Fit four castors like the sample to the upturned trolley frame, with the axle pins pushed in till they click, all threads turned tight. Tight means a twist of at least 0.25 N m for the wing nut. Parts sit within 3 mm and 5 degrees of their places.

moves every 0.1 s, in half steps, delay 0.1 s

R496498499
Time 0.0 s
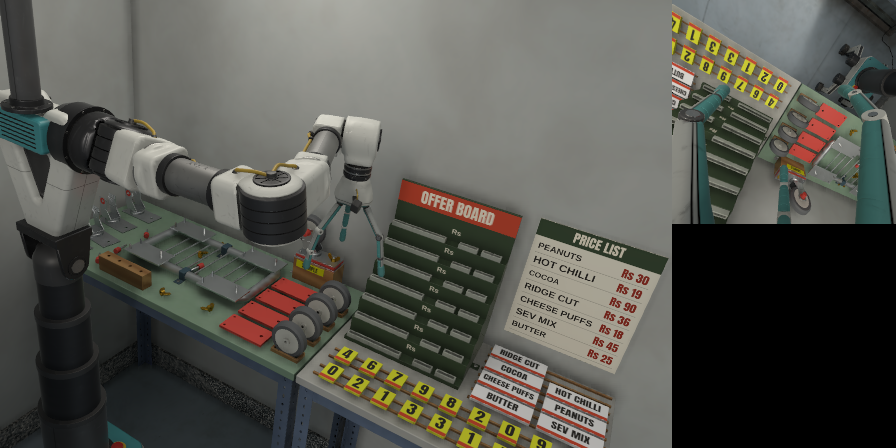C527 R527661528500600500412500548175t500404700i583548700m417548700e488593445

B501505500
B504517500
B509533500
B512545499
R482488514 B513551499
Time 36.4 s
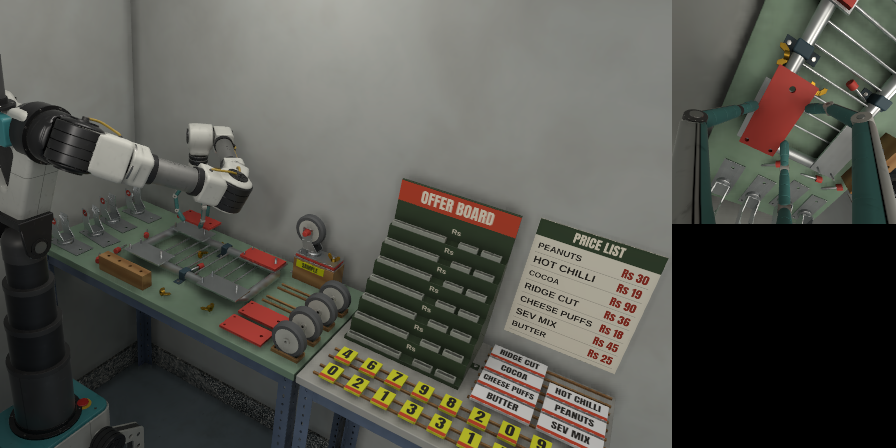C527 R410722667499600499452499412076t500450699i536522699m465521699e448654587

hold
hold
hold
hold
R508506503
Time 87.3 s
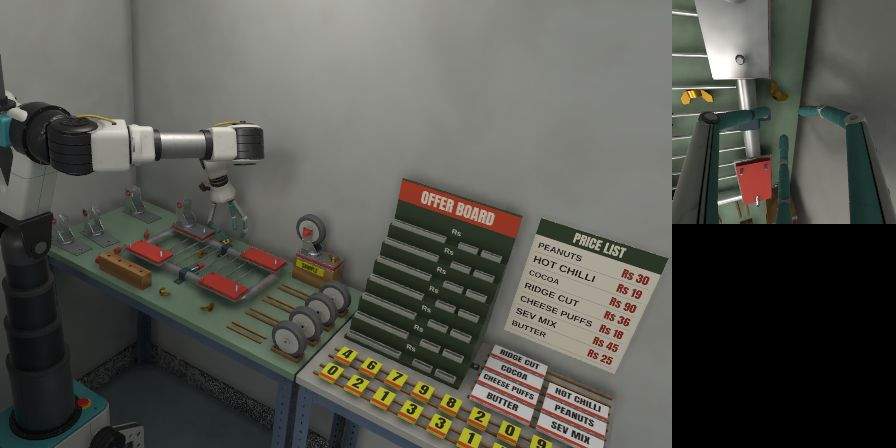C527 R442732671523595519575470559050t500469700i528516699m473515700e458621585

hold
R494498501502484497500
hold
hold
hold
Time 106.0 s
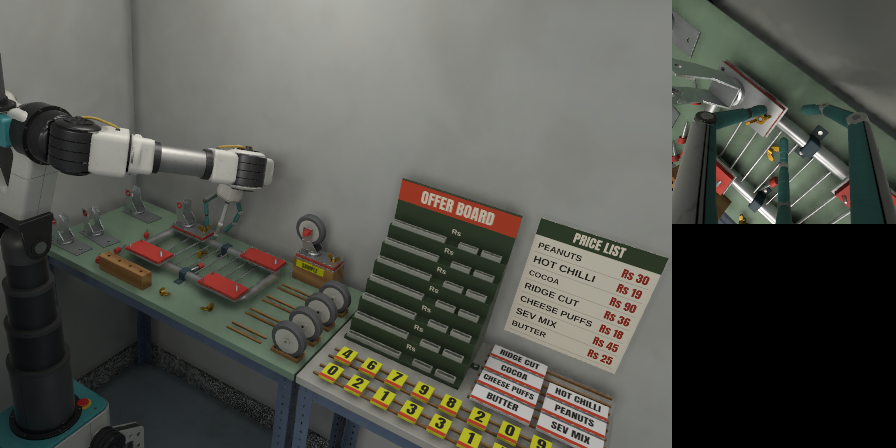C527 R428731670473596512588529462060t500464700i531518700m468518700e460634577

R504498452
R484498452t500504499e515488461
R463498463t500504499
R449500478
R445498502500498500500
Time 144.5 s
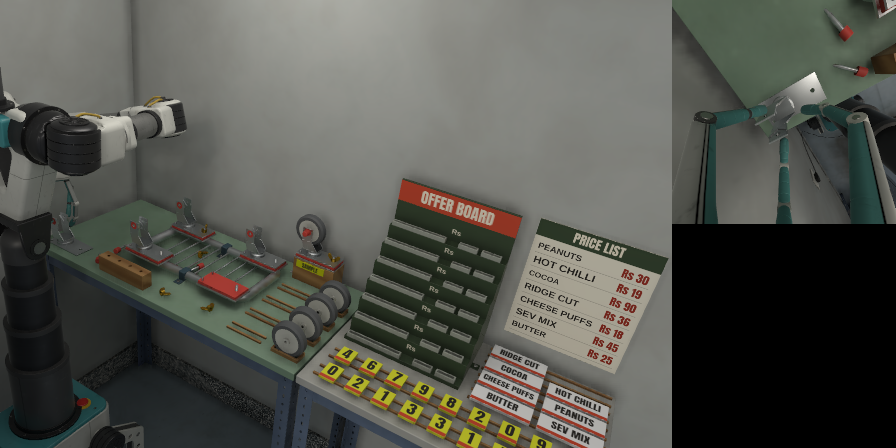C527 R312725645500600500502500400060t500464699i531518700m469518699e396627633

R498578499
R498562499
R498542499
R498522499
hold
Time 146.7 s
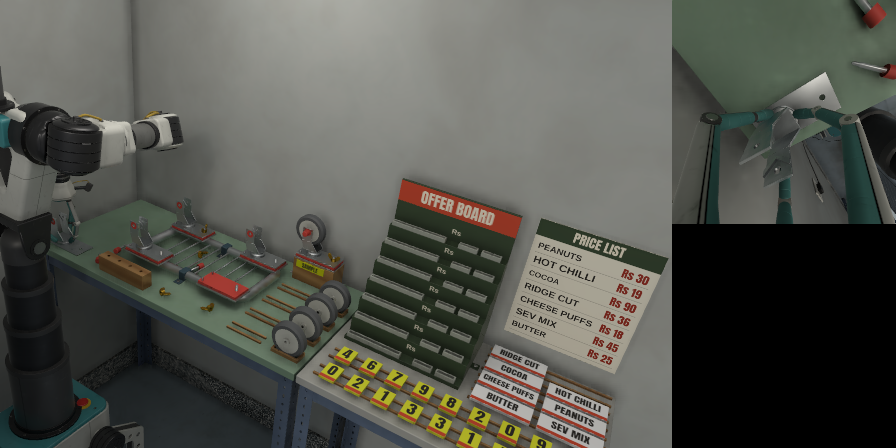C527 R312739644500600499502499400036t500476697i520511698m477516698e394636633

R504354498t500534487i454475475m546469475e526412503
R527344488e548406494
R557356479
R597394464
R628434453
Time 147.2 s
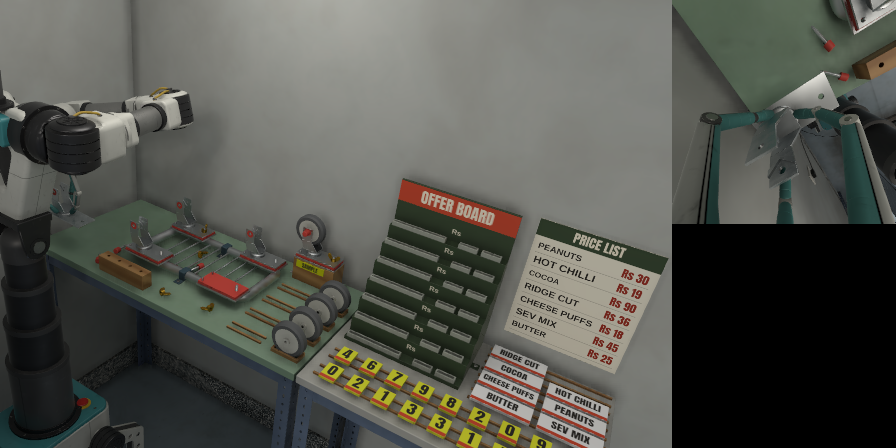C527 R318711643500600500502500400036t500477696i520511698m478516698e402619632

R650468445
R655482441
R656488440i453476475m546468475
R656490440e639484380
R655490441e634480364
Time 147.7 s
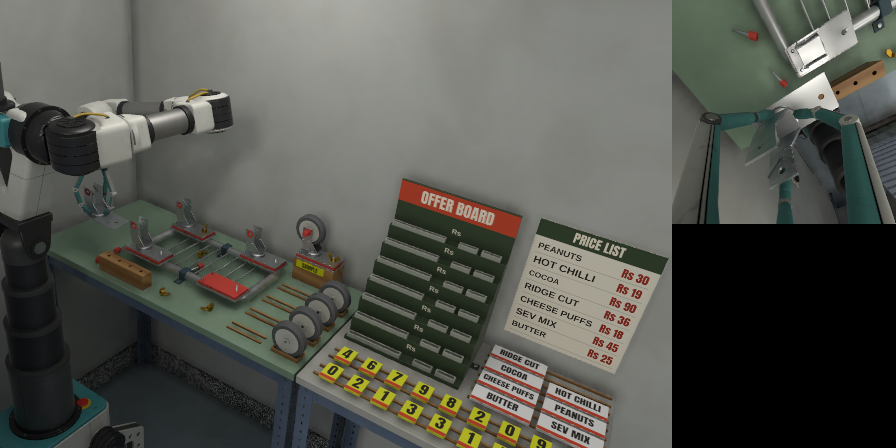C527 R350704631499600501502501400036t500477696i519512698m477516699e432612616

R655490441
R654490443498502499500
R654488443
R654488443e586496306
R654490440e565500300
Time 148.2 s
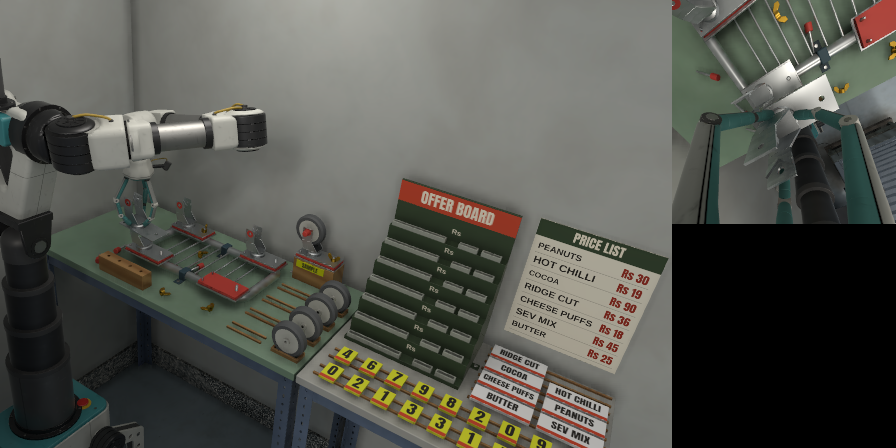C527 R384703619499600500501500400036t500477696i518512698m476515699e458610583

R654488443e546504298
R652488441e528510299
R654486443
R652492441497500498500
R654500443t500533488i456475475m548470474
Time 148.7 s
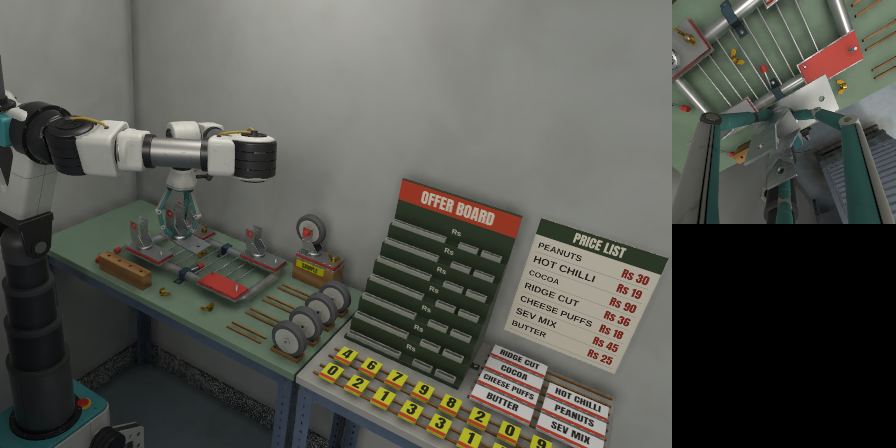C527 R417702607499600500501500400036t500477696i518512698m476515699e468611541

R644516445
R612552458
R573584471
R534598486
R512590494
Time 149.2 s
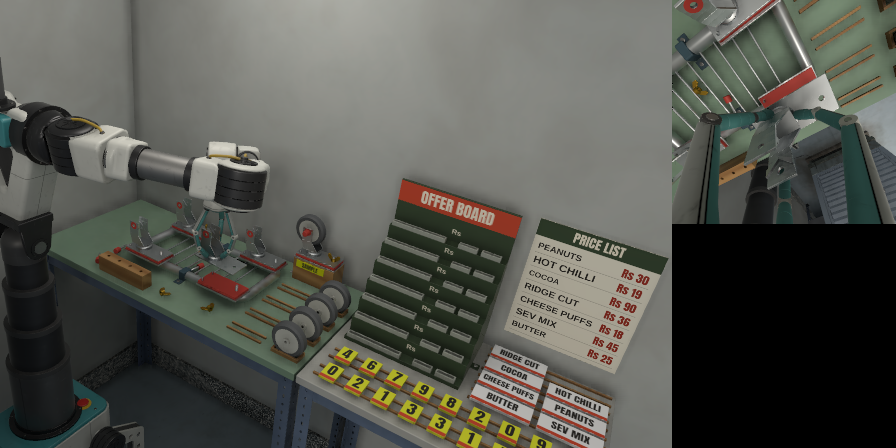C527 R443712597500600499501499400036t500477696i519512698m477515699e465617516

R500556497
R496524499501502498500
hold
hold
R497496500
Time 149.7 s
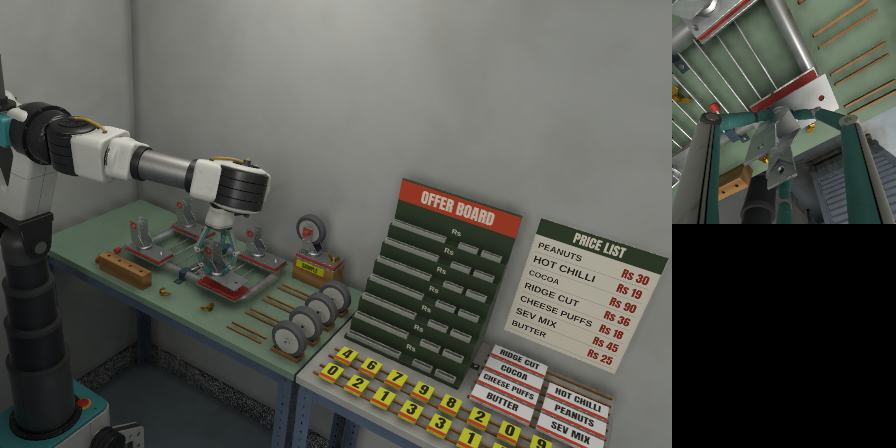C527 R444722597500600499500499400036t500477696i519512698m477515699e466619517

hold
R498500503497498498500
R496506512492496494500e509494540
R495508516491496493500e510492549
R496506515e507492536
R498502506
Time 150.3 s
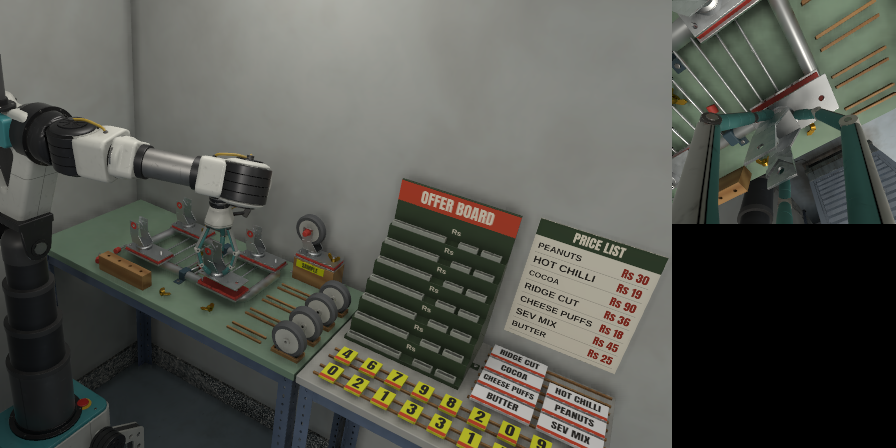C527 R444723599503600495502495400036t500477696i519512698m477515699e467618523

R496502499t499532489i455475475m548470473
R497506498
R496516499
R497524500
R496526499
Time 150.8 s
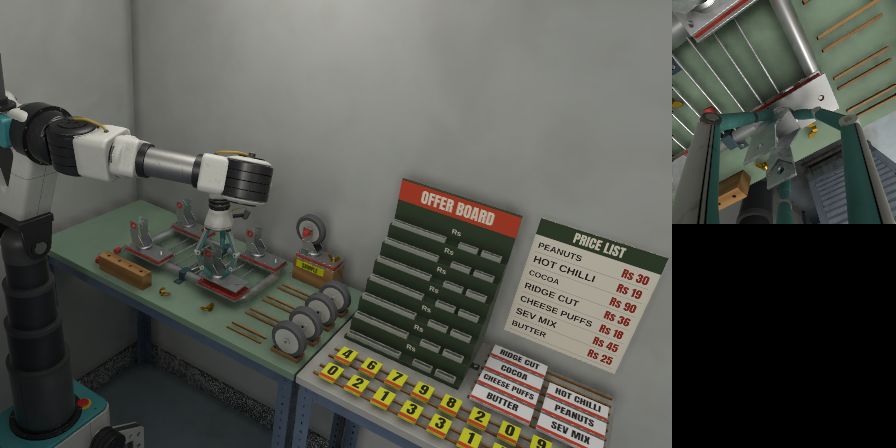C527 R444726599504600495502495400036t500476697i519512698m477515699e467618526

R497520498
R497510500
hold
hold
hold
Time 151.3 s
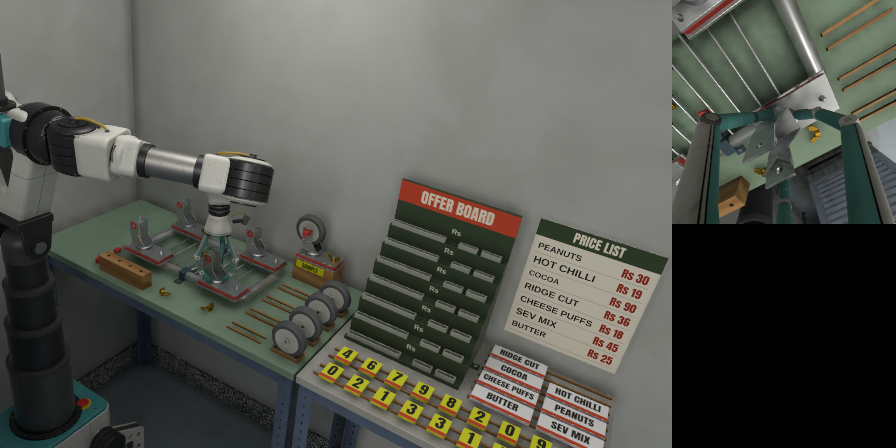C527 R444730599504600494502494400036t500476697i519511698m477515699e468619528

R497498498t500517495i476487490m526484490
Rt500499500i500500501m500500501
Ri501500500m499500500
Rt500499500i501501500m498500500
Rt500499500i502501500m499500500
Rt500498500i502502500m498500500
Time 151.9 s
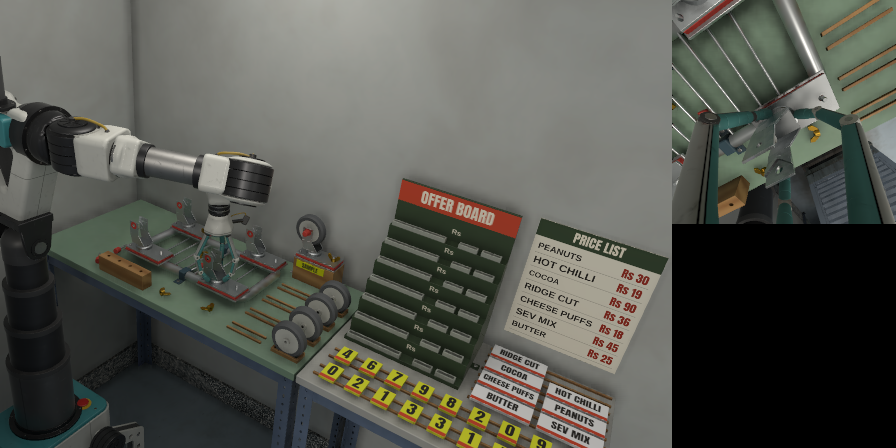C527 R444730599504600495502494400041t500473697i520512698m474517699e468619527

Rt500491501i510506500m494502500
Rt500488502i510505501m492503500
Rt500492502i508504501m495502500
R497498500t500499501m499500500
hold
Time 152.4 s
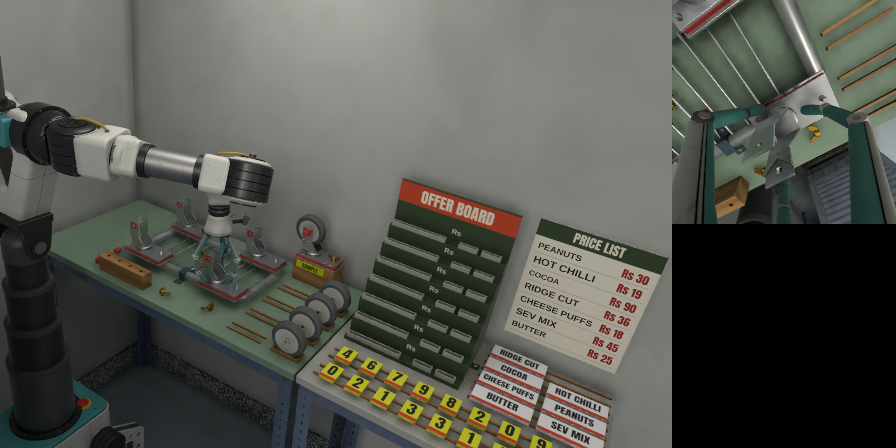C527 R444730599504600495502494400063t500462699i532518699m467519699e468620527

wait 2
R498466499
R497432500
R497390500
R496366499
R497356498
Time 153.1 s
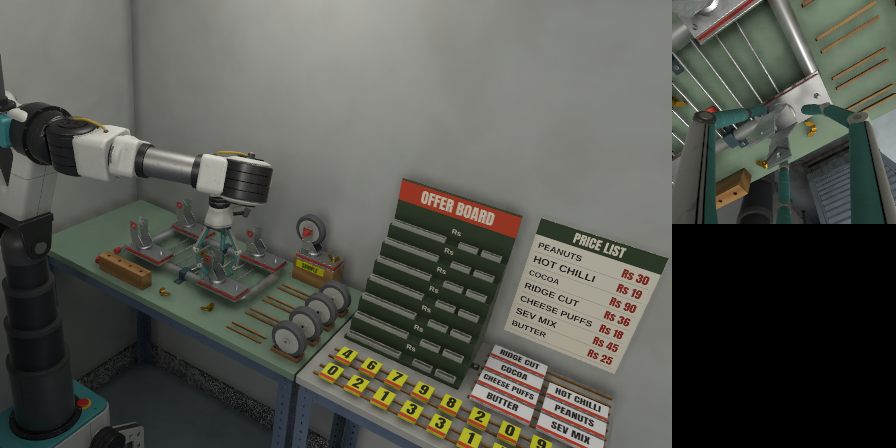C527 R444721599504600495502495400062t500463699i532519699m467519699e467618524

R497366490500502500500t500503500i498499500m502499500
R496416469500508500500t500505500i496498500m504498500
R496472446502516501500t500505500i496498500
R496518431503522502500t500505500i496497500m504498500
R497538426506526502500t500505500i496497500m504498500
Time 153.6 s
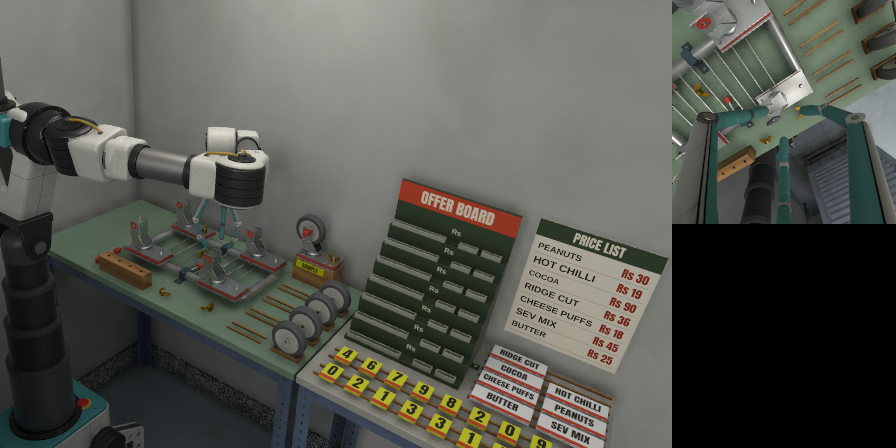C527 R444699595503600495498496400054t500467699i529517699m471517699e465615514

R497548426506526502500t500505500i496498500m504498500
R497550429505524504500t500505500i496498500m504498500
R498558435503522502500t500505500i496498500m504498500e456526420
R496568444503518502500t500505500i496498500m503498500
R496588464502512501500t500505500i496498500m503498500
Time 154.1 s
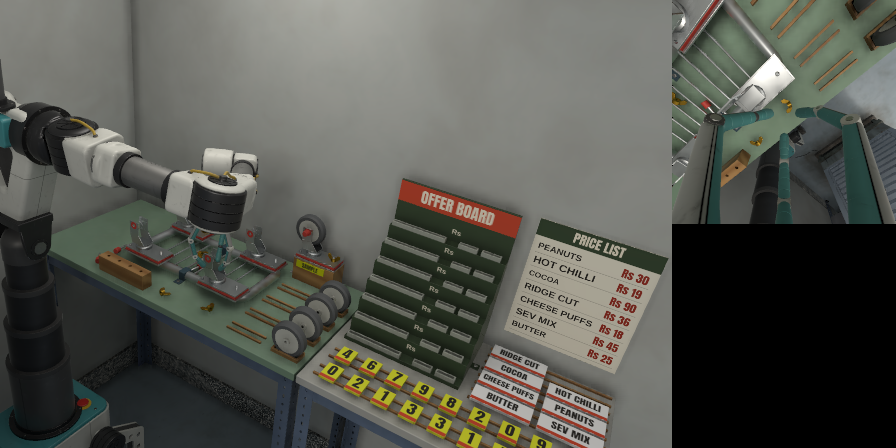C527 R444708581501600499481499402040t500475699i523513699m476514699e457621495

R496606482t500505500i496498500m503498500
R497606495500502500500t500505500i496498500m503498500
R498590499t500505500i496498500m503498500
R497556498t500505500i496497500m503498500
R497526498t500505500i496497500m503498500
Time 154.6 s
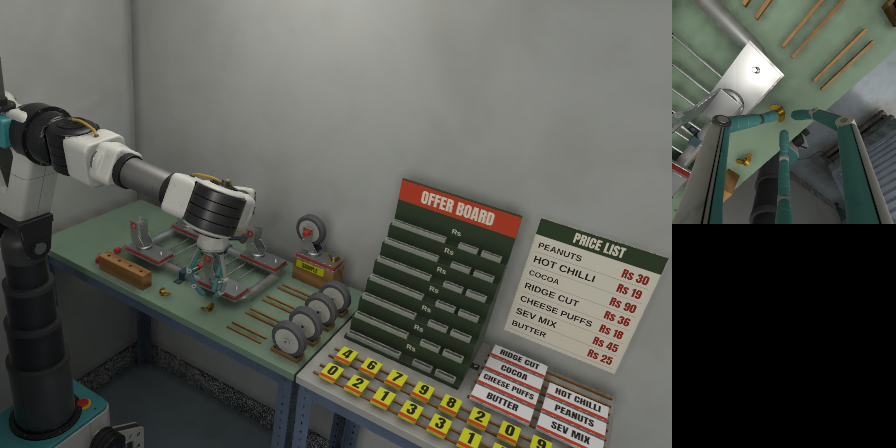C527 R443730576500600499475499403024t500485699i516510699m482511699e458622496

Rt500505500i496498500m503498500
Rt500505500i496498500m503498500
Rt500505500i496498500m503498500
Rt500505500i496498500m503498500
Rt500504500i496498500m503498500
